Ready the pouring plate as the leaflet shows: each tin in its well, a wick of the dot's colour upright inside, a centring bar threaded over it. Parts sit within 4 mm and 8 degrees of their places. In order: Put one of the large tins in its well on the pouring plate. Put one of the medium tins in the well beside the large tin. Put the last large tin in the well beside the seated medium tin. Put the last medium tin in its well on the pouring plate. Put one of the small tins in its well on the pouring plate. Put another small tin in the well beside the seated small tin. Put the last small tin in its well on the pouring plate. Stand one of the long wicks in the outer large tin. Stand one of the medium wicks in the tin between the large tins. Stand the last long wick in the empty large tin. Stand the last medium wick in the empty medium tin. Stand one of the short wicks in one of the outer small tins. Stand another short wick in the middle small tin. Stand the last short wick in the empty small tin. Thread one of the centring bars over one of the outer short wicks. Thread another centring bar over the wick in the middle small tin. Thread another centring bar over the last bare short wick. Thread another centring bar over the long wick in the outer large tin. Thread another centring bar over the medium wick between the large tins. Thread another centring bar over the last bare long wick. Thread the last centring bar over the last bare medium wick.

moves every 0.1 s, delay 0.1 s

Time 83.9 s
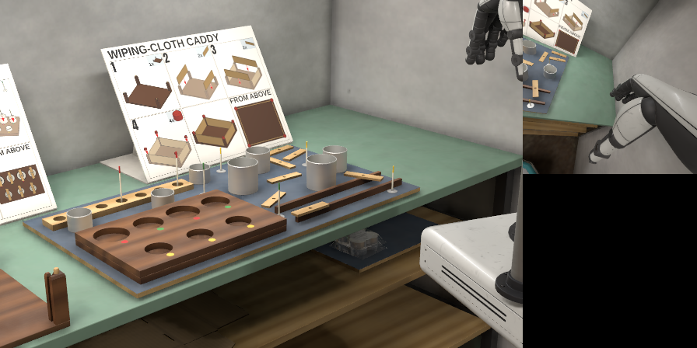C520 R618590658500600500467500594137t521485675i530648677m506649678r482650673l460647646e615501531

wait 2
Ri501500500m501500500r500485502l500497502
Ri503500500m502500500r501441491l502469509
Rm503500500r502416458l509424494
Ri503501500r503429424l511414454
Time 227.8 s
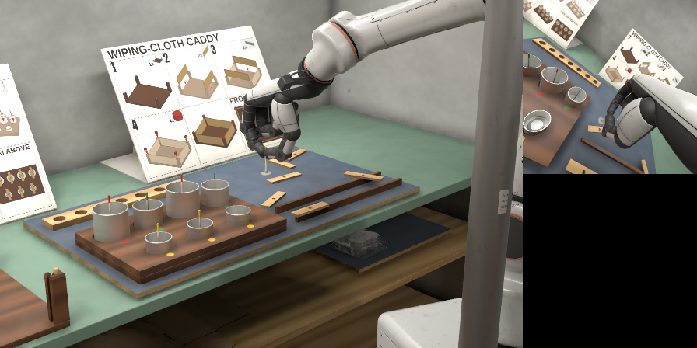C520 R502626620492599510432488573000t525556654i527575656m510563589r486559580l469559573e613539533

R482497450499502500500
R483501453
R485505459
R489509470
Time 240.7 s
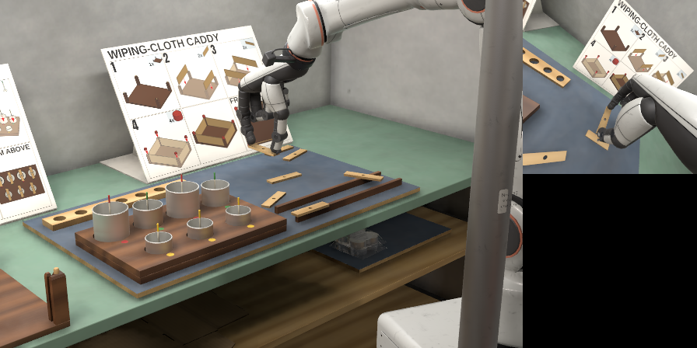C520 R501629658500600501434499575034t521529677i521605678m509563592r486559582l469559574e588541559

R480490450
R480490449
R480490449
R480490450
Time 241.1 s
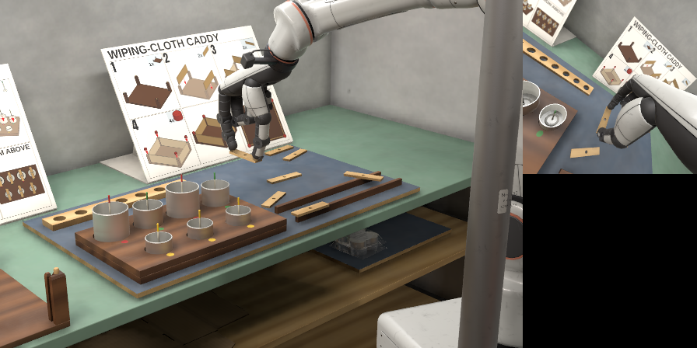C520 R492625637500600501434499575034t521529677i521604678m509563592r486559582l469559574e593539549

R479490449
R480490450
R480490450
R480490450
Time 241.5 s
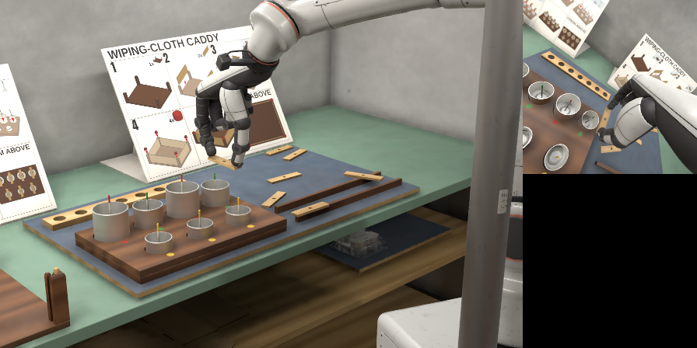C520 R482621615500600501434499575034t521529677i521604678m509563592r486559582l469559574e597538544

R479490450
R480490451
R480490451
R480490449
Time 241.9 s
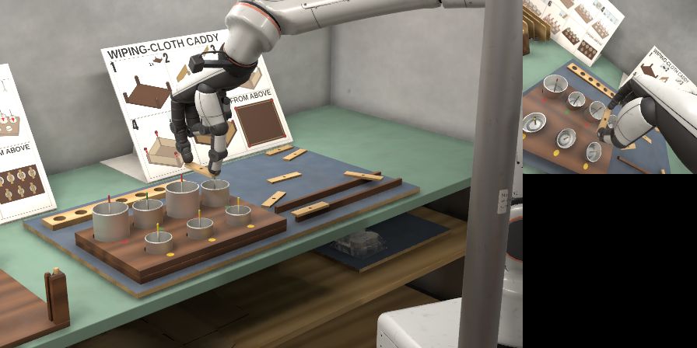C520 R473617593500600501434499575034t521529677i521604678m509563592r486559582l469559574e597538543

R480492450499500500500
R480496451
R480503453
R484511461
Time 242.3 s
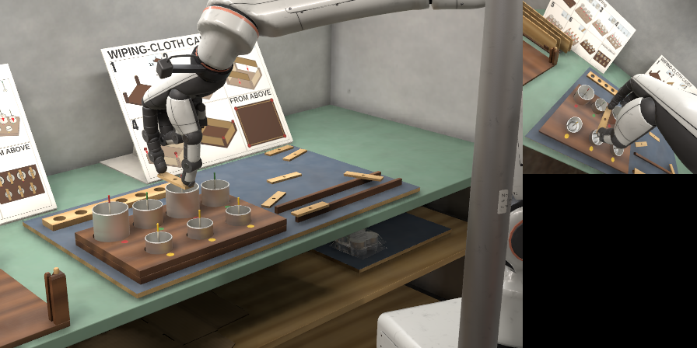C520 R463614572500600501434499575034t521529677i521604678m509563592r486559582l469559574e593538542

R490516474
R496517488
R500512497
R501507500
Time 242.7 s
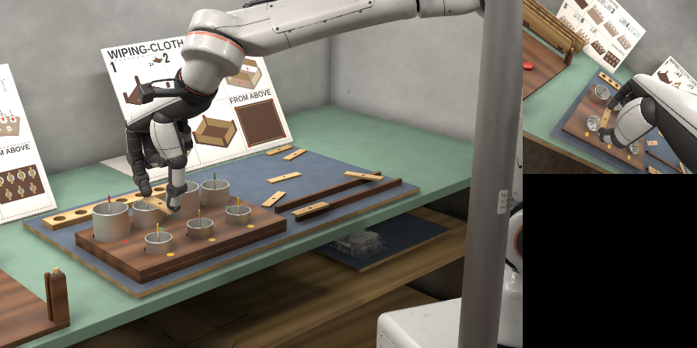C520 R460621562500600501434499575034t521529677i521604678m509563592r486559582l469559574e588539541

R501503501
hold
hold
hold
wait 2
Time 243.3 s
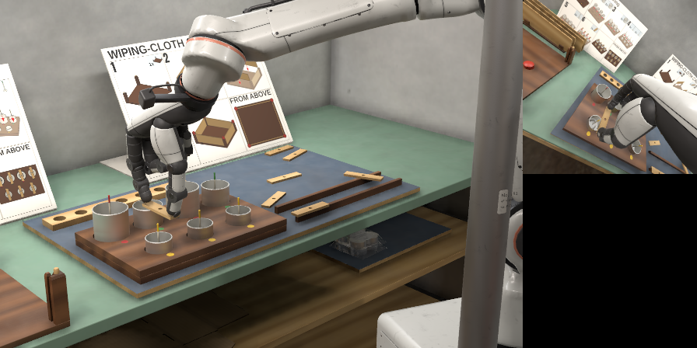C520 R459622562500600500434500575034t521529677i521604678m509563592r486559582l469559574e587539541

R501499501
R501499502
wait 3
R499503499
R498506498
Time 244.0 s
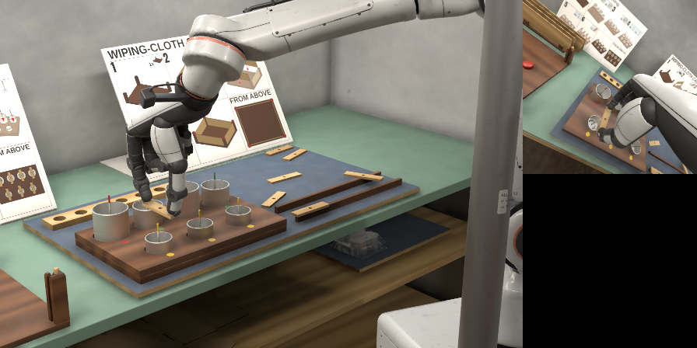C520 R459622562500600500434500575034t521529677i521604678m509563592r486559582l469559574e587539541

R498508497
R499508498
R500511499
R500512500
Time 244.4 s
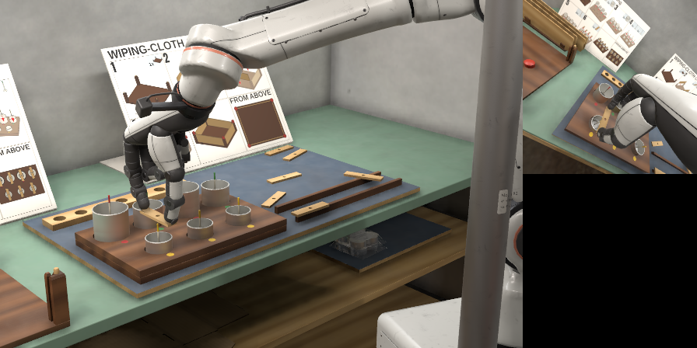C520 R458626561500600500434500575034t521529677i521604678m509563592r486559582l469559574e585539541

R500513500
R501512500
R501509500
R501505500
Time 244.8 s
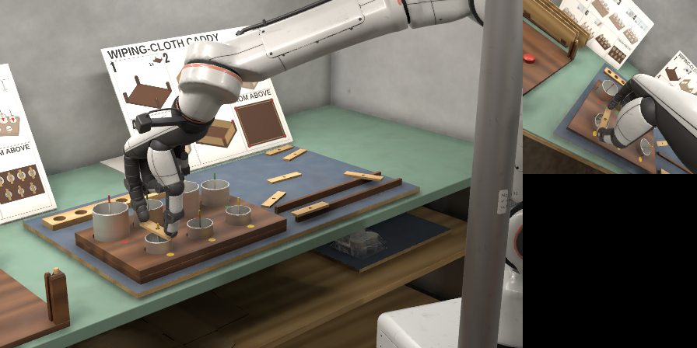C520 R458632561500600500434500575034t521529677i521604678m509563592r486559582l469559574e584540541

hold
hold
hold
R501500500t501505499i501495499m500500501r500501500l501499501
Rt500499500i500501500m500499505r500500504l501498503
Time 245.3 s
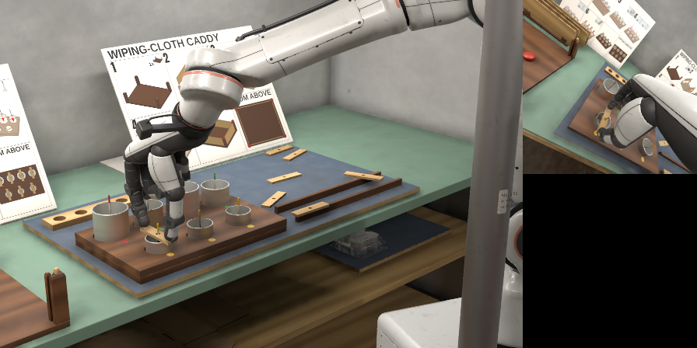C520 R458633561500600500434500575034t521529677i521604678m509563592r486559582l469559574e583540541

Rt500492500i500508500m500500509r500499505l500498504
R500500501t500490500i500510500m500500509r500498510l501498509
Rt500491500m500500508
Rm500499505r500499506
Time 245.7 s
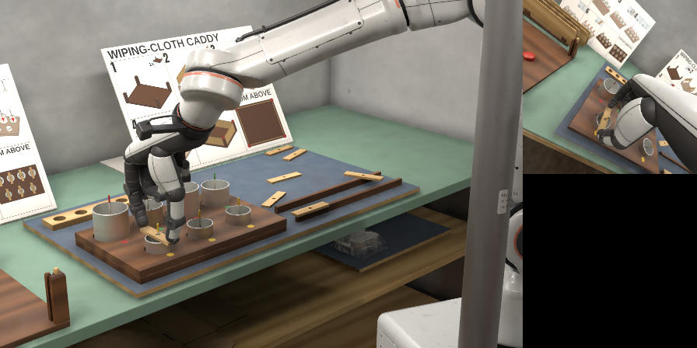C520 R458634561500600500434500575043t521523677i521611678m509563600r486558588l469556579e583540541

Rl500500502
hold
R501499500
R501498500
R501491500
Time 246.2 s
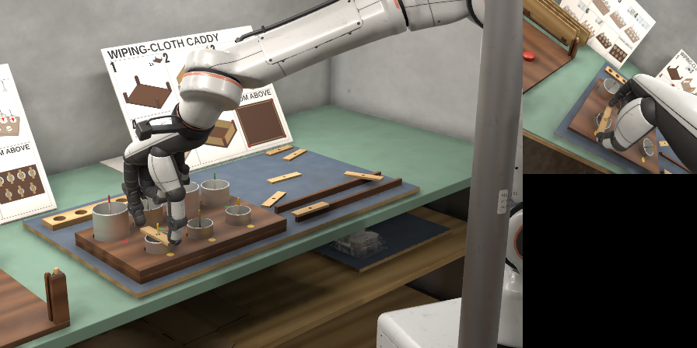C520 R458634561500600500434500575049t521518677i521614678m509562605r486557593l469556585e583540541

R503482502
R509474511
R516472521500501500500
R518480525499507500500
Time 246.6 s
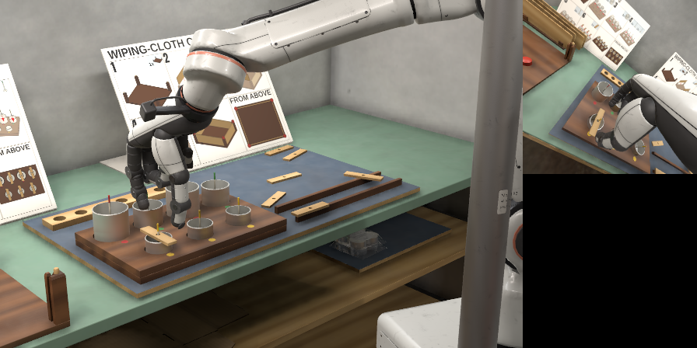C520 R460625564500600500434500575049t521518677i521614678m509562605r486557593l469556585e586539541

R518491524500513499500
R517499523500517499500
R518501524500519499500
R522503530501520499500
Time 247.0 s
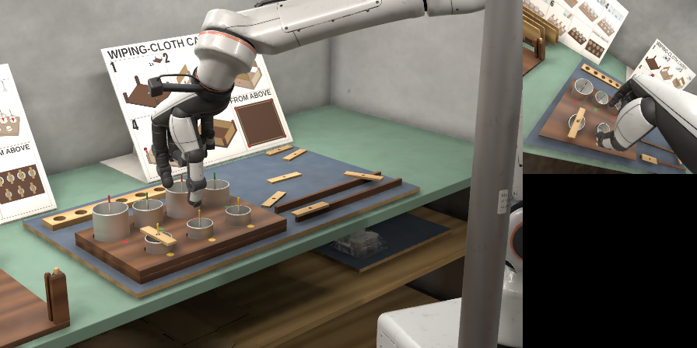C520 R468622575499600499450501587049t521518677i521614678m509562605r486557593l469556585e591539542

R526504535501520499500
R529505539501520499500
R529506540501520499500
R529506540501519499500
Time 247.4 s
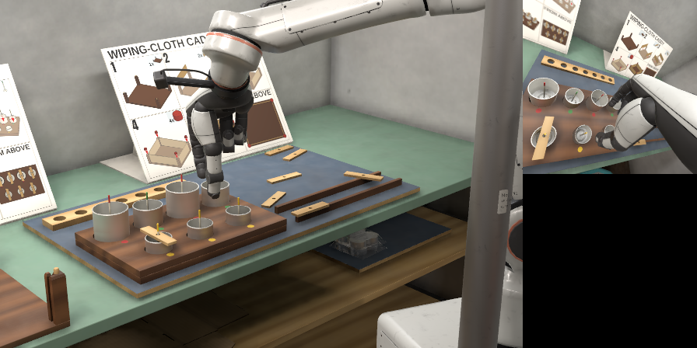C520 R479624590499600499478501597049t521518677i521614678m509562605r486557593l469556585e592538543

R529505540501519499500
R529505539501520499500
R529506539501520499500
R525506534501520499500
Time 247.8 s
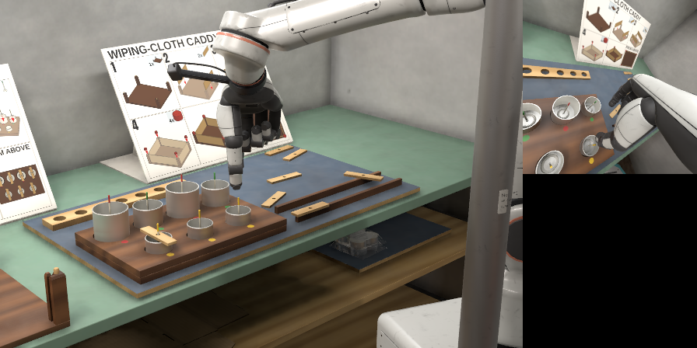C520 R491626607499600499506501600049t521518677i521614678m509562605r486557593l469556585e592538544

R522506529501520499500
R518506524501520498500
R516508521501519498500
R517515523501512499500
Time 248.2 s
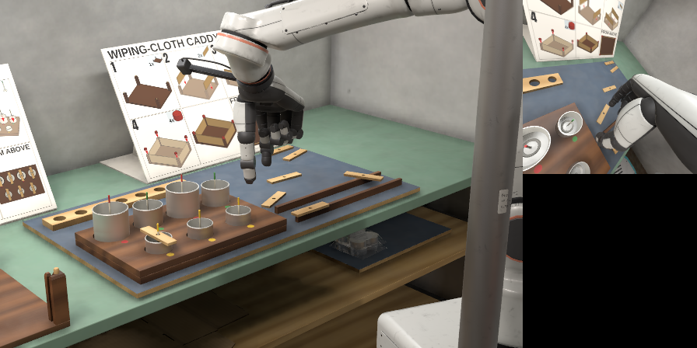C520 R500628618499600499535501594049t521518677i521614678m509562605r486557593l469556585e587539547

R520522527
R515523519
R508520509
R502513502
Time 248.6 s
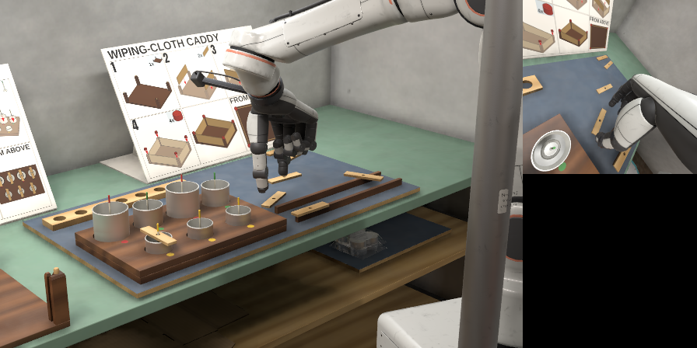C520 R506637628500600499542501591049t521518677i521614678m509562605r486557593l469556585e585540550

R502507500
R501502500
hold
hold
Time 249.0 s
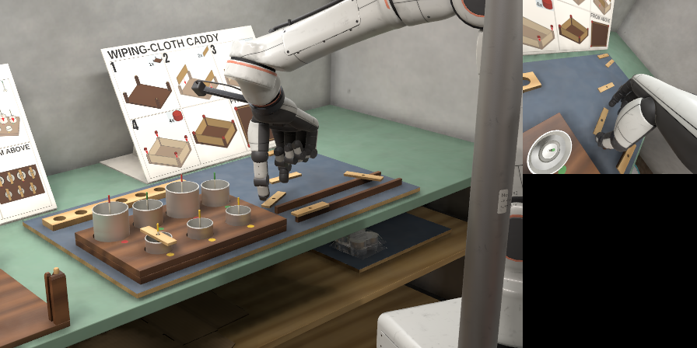C520 R507640628500600500542500591049t521518677i521614678m509562605r486557593l469556585e584540551

hold
R501501500
R501503500
R501504500
R501504500
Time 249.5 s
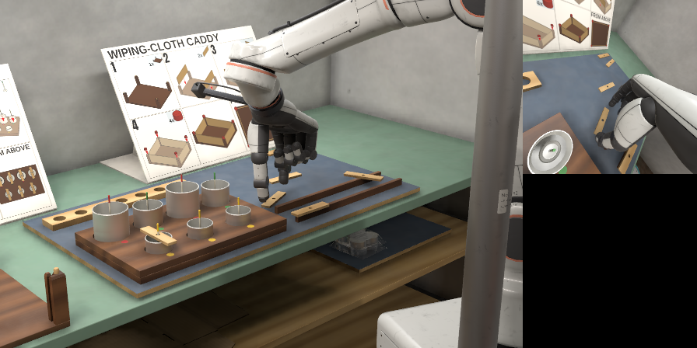C520 R507641628500600500542500591049t521518677i521614678m509562605r486557593l469556585e583540551

R501507500
R501509499
R501506499
hold
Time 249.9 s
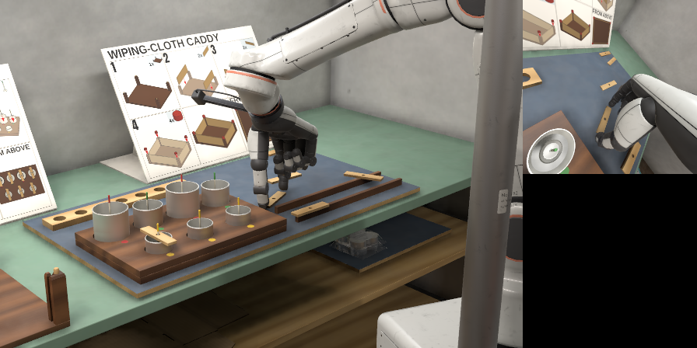C520 R507645628500600500542500591049t521518677i521614678m509562605r486557593l469556585e582541551

hold
Rt500504500i500497500
Rt500506500i500495500
Ri500495500
Rt500505500i500495500
Rt500504500i500501500
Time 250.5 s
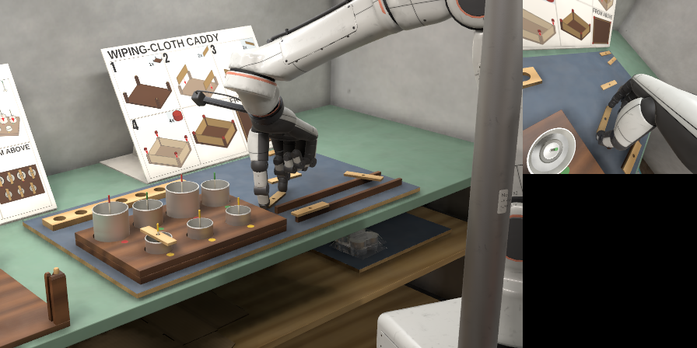C520 R506645628500600500542500591043t521522677i521611678m509562605r486557593l469556585e582541551

Rt500504500
Rt500504500i500502500
Rt500505500
Rt500505500
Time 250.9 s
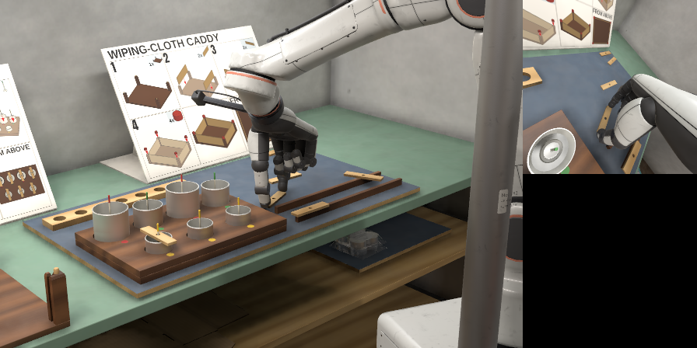C520 R506645628500600500542500591039t521526677i521611678m509562605r486557593l469556585e582541551

Rt500505500
Rt500505500
hold
Rt500504500
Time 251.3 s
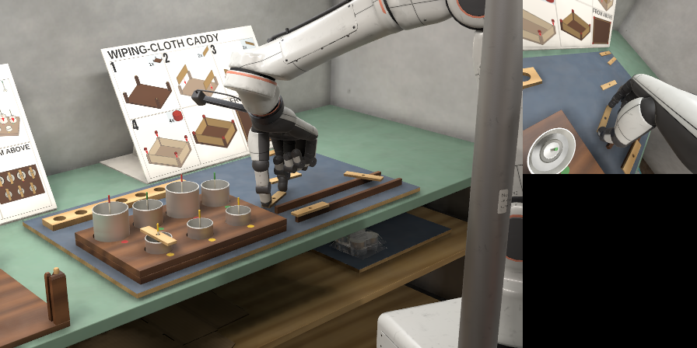C520 R506645628500600500542500591034t521531677i521611678m509562605r486557593l469556585e582541551

Rt500502500i500497500l501500499
Rt501505499i501493500m500500496r500501496l501500496
Rr500500496
Rm500500495r500500496l501501496
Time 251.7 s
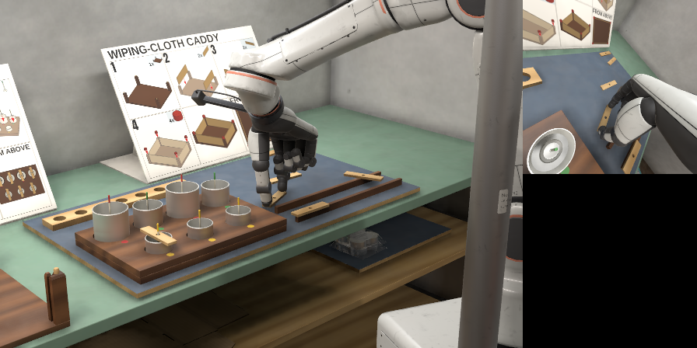C520 R506645628500600500542500591031t521533677i521609678m509562603r486557591l470556582e582541551

Ri500495499m500500495r500500496l501501496
Rr500500496
Rm500500496r500501496l500501497
Rm500500496r500501496l500501497
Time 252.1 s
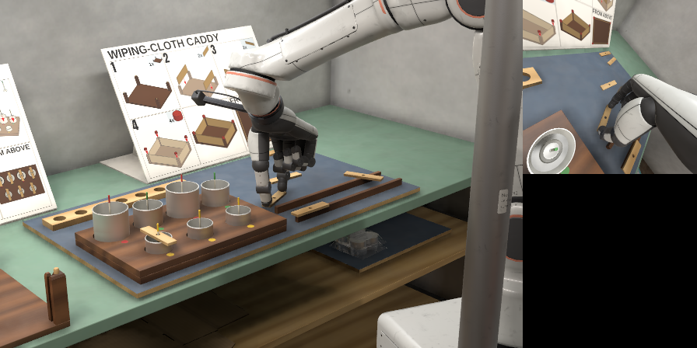C520 R506645628500600500542500591031t522533677i521609678m509562597r486557586l470557578e582541551

R501499500
R501496500m500501496r499501497l500501498
R501490499
R499481496
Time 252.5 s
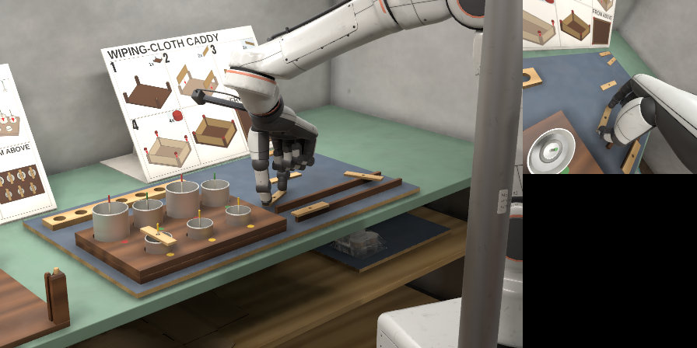C520 R506644628500600500542500591032t522533677i521609678m509563593r486558582l469558575e582541551

R496475491r500502499
R491474483500497500500
R487478477500493500500
R488484477500487500500
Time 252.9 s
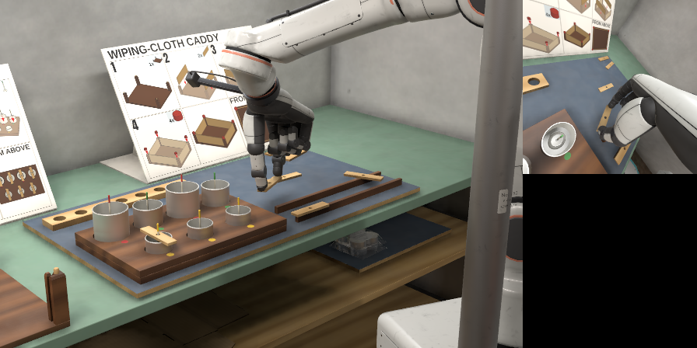C520 R503634622500600500539500592032t522533677i521609678m509563592r486560582l469559575e585540549

R491489482499483500500
R491491482499482500500
R489491479499481501500
R487490475500481501500
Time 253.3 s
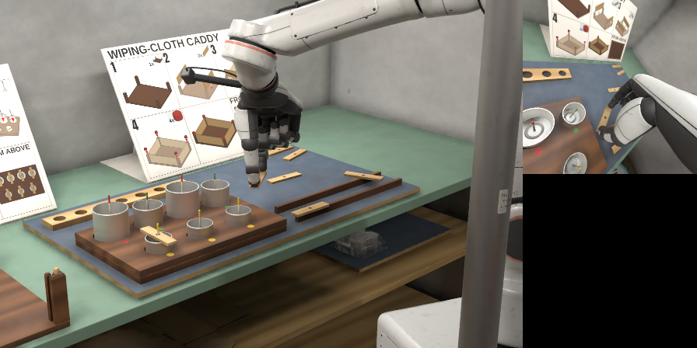C520 R498629614501600500515500599032t522533677i521609678m509563592r486560582l469559575e591539545

R486490473500481501500
R484489470499480501500
R484489470499480500500
R485489470499481501500
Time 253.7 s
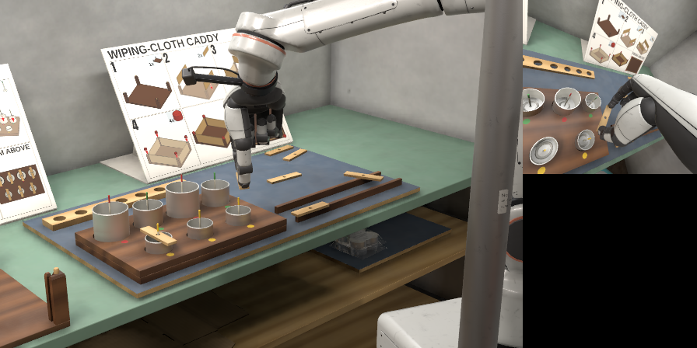C520 R491625602501600500485500599032t522533677i521609678m509563592r486560582l469559575e598538542

R485489471499481501500
R486491474499481501500
R487492477499481501500
R490494481499481501500
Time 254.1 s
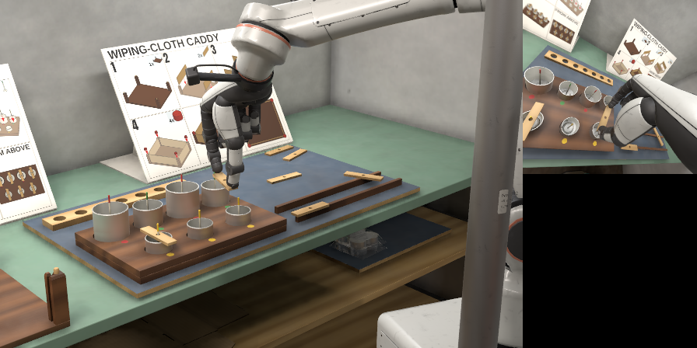C520 R484621589501600501458500591032t522533677i521609678m509563592r486560582l469559575e602538541

R491495483499481501500
R490496481499485501500
R489498479499490501500
R490503481499494501500
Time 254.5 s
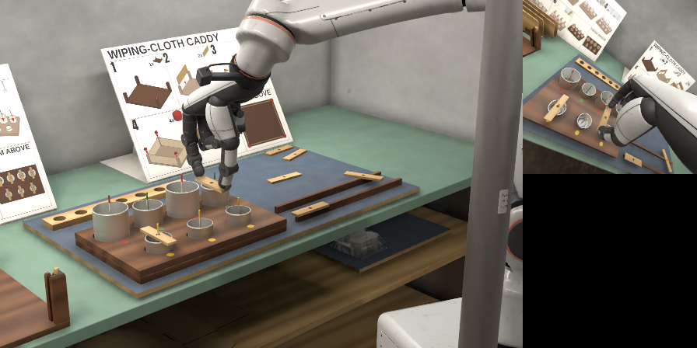C520 R479619581501600501437500578032t522533677i521609678m509563592r486560582l469559575e605538541

R492507485
R497507492
R500505498
hold
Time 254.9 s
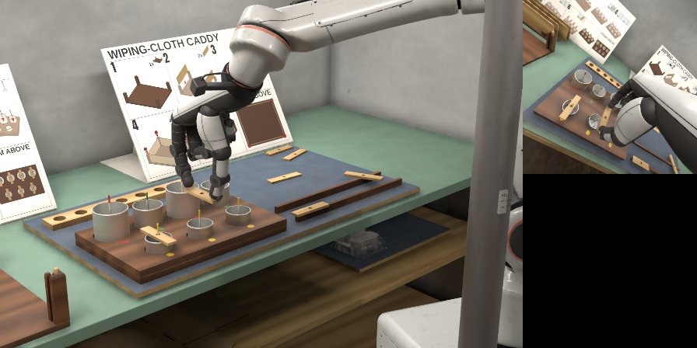C520 R476622576500600500434500575032t522533677i521609678m509563592r486560582l469559575e603538541

hold
R501499500
hold
R501500500
R499503499
R498506497
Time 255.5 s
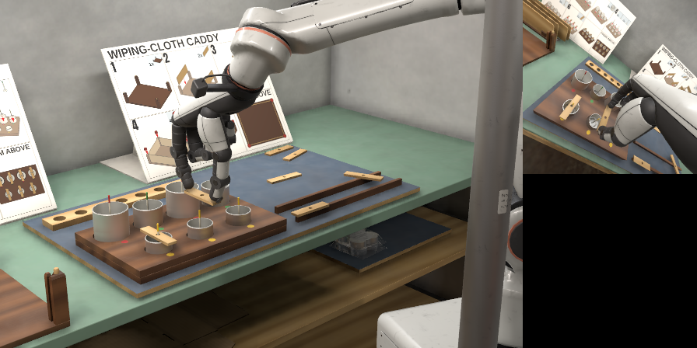C520 R476622576500600500434500575032t522533677i521609678m509563592r486560582l469559575e603538541

R498508497
R498509498
R499511499
R501513500
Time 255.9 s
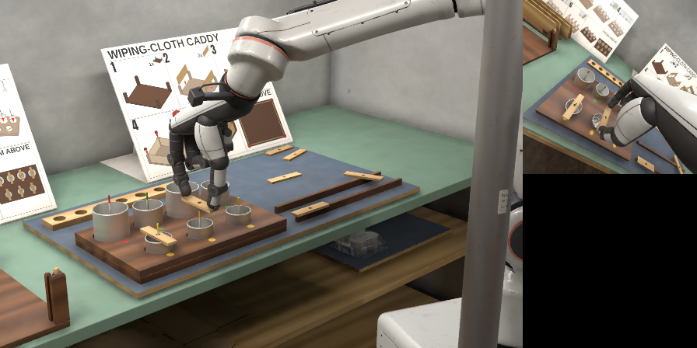C520 R475626574500600500434500575032t522533677i521609678m509563592r486560582l469559575e601538541

R501513500
R501512500
R500509500
R501506501
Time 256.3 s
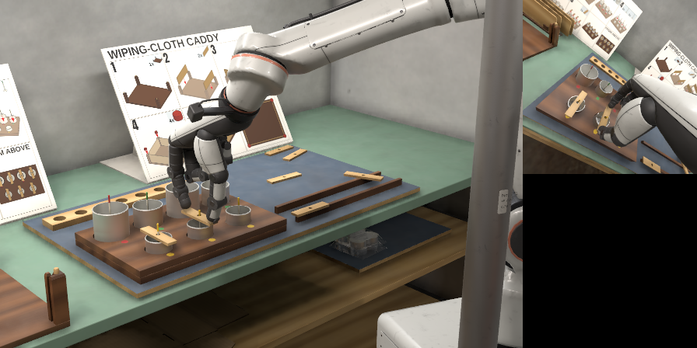C520 R475632574500600500434500575032t522533677i521609678m509563592r486560582l469559575e599538541

hold
hold
hold
R501500500t500503499i501496500m500500501r500500501
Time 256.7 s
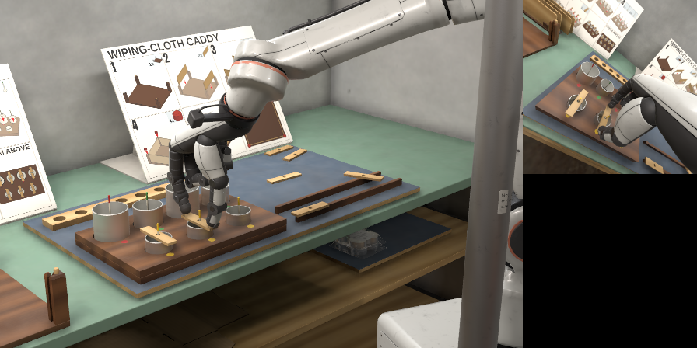C520 R475633574500600500434500575032t522533677i521609678m509563592r486560582l469559575e599538542

Rt500495500i501501500m500499506r500499502l501499502
R501500500t500486500i500507500m500500509r500497509l501497507
Rt500483500i500509500m500500509r500498506l500498505
Rm500500508
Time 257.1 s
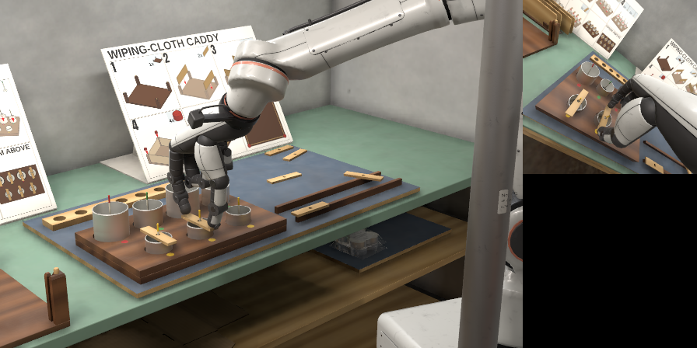C520 R475633574500600500434500575037t522528677i522610678m509562597r486558585l470557577e599538542

Ri500503500r500500503l500500502
Rr500499504
Rm500500501r500500503l501500502
Rr500500503l501500502
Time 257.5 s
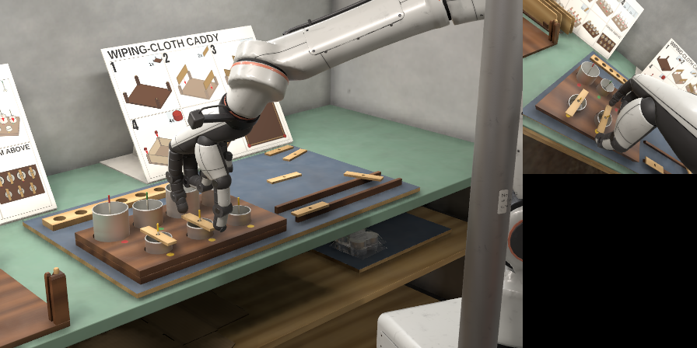C520 R475634574500600500434500575053t522516676i522617678m509562605r486557591l469556582e599538542

R501498500t500503500i500497500l501500503
R501492500t500505500i500496500m500500499r500500501l500500501
R501482501t500503500i500498500m500500501l500500501
R503469506t500503500i500497500m500500499
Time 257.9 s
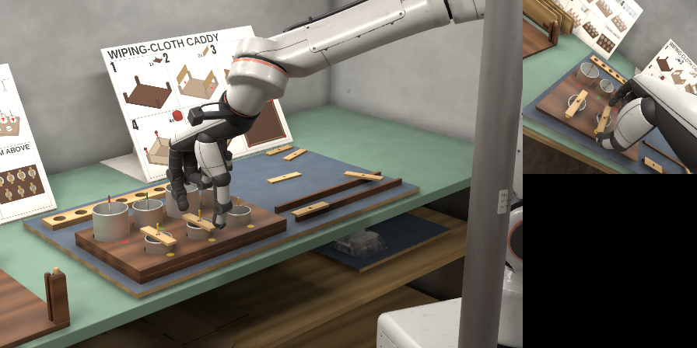C520 R475631574500600500434500575049t522518676i522614678m509562605r486557594l470556584e599538542

R506462512t500499500i499500500m500500501
R510467521500497500500
R513478527500493500500i500501500
R512489526500488500500
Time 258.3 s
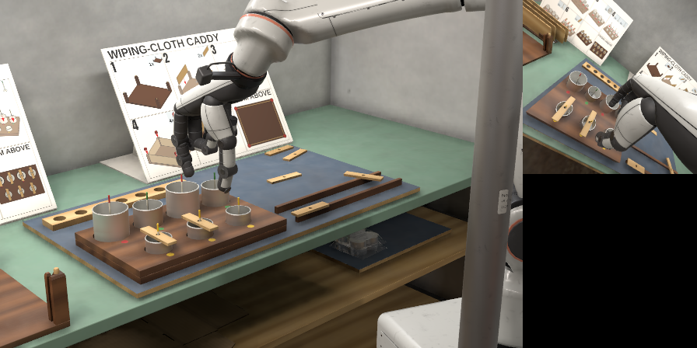C520 R478618581500600500432500573049t522518676i521614678m509562606r486557594l470556585e604538541

R510496521500484500500
R510501521500482500500
R512503525500481500500
R514504529500482500500
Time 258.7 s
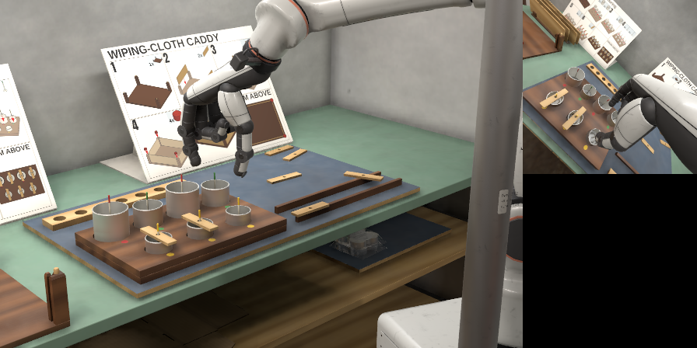C520 R482617591500600500416500554049t522518676i521614678m509562606r486557594l470556585e608538539

R515506532500484501500
R516507532500484501500
R516507533500484500500
R516507533500483500500
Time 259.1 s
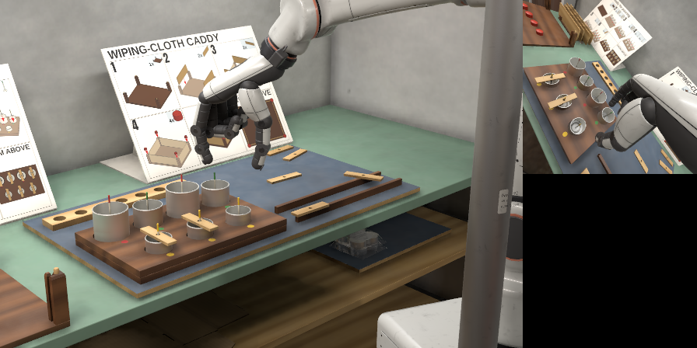C520 R488619604500600500405500531049t522518676i521614678m509562606r486557594l470556585e605538539

R516507535500482501500
R517508537501482501500
R517508538501481500500
R517509537500481499500
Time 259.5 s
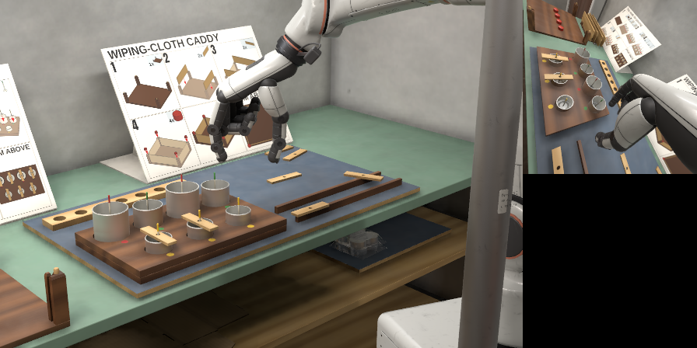C520 R495623620499600500400499504049t522518676i521614678m509562606r486557594l470556585e597538546

R517509537500482499500
R517509537500481499500
R517508536500481499500
R516508533500481499500
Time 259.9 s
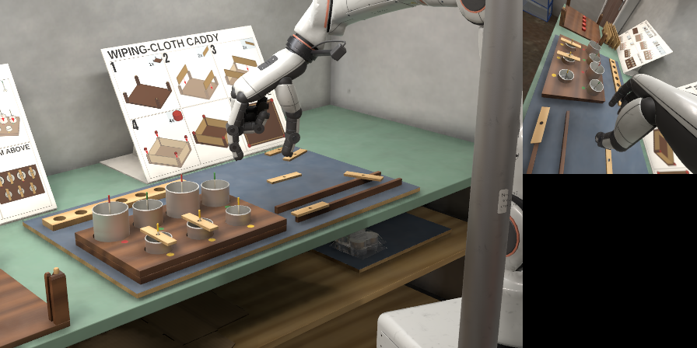C520 R502626636499600500403499475049t522518676i521614678m509562606r486557594l470556585e589541561

R514507527500481499500
R511507522500481499500
R508506517500481499500
R509509518500485499500
